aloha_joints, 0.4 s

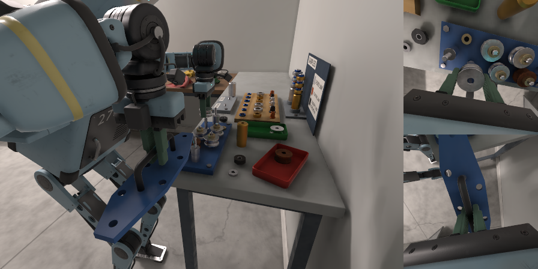R joints 123 60 -72 128 104 -104 -19, 391 -252 170, 0 2 -100, 100 -1 0, 12. L joints 115 49 -77 135 -85 99 -94, 364 181 101, 0 0 -100, -1 -100 0, 50. Torso joints 362. Base. Camera 569 -535 374, -27 85 -45, 96 28 -4
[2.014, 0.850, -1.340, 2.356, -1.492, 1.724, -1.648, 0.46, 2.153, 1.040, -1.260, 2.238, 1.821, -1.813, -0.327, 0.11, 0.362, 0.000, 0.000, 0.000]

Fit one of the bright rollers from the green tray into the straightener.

[1.977, 0.853, -1.362, 2.365, -1.544, 1.705, -1.645, 0.37, 2.161, 1.038, -1.255, 2.236, 1.831, -1.820, -0.323, 0.00, 0.362, 0.000, 0.000, 0.000]
